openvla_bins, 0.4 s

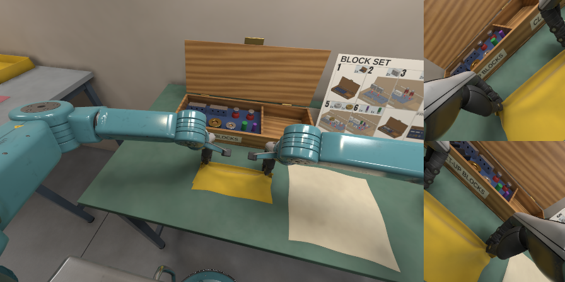R 176 92 536, -3 77 63, 21 -61 76, 0, tips 14 38 124, 22 49 125, 5 49 125. L -17 62 564, -3 77 64, -20 62 -76, 0, tips 16 -40 125, 21 -52 126, 3 -47 123. Base. Head 12 48. Camera 494, 0 -67 -74

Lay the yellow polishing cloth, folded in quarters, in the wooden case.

131 123 145 121 126 129 0 128 128 128 128 128 128 128 128 128 131 123 144 118 128 129 0 128 128 128 128 128 128 128 128 128 128 128 128 128 128
